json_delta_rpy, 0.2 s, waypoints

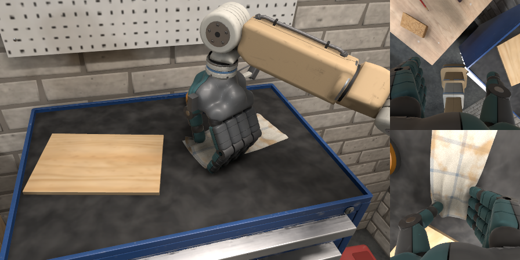R 461 -515 987, 2 -1 -100, -95 31 -2, 63, tips 0 -44 180, 43 45 183, 14 45 183, -14 45 183, -43 45 183. L 655 -26 1133, 0 0 -100, 0 -100 0, 156, tips 0 97 180, 43 -93 183, 14 -93 183, -14 -93 183, -43 -93 183. Camera 230 3 1456, 38 -70 -61, -87 -50 4

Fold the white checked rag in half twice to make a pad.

{"right": {"position": {"x": 0.4, "y": -0.2, "z": -0.6}, "rotation": {"roll": -0.1, "pitch": -0.1, "yaw": 0.0}, "grip": 0.38, "thumb": {"thumb_x": 0.0, "thumb_y": 0.7, "thumb_z": 0.2}, "index": {"index_x": 0.0, "index_y": -2.2, "index_z": 0.0}, "middle": {"middle_x": 0.0, "middle_y": -2.2, "middle_z": 0.0}, "ring": {"ring_x": 0.0, "ring_y": -2.2, "ring_z": 0.0}, "little": {"little_x": 0.0, "little_y": -2.2, "little_z": 0.0}}, "left": {"position": {"x": 0.2, "y": -0.3, "z": 0.0}}}
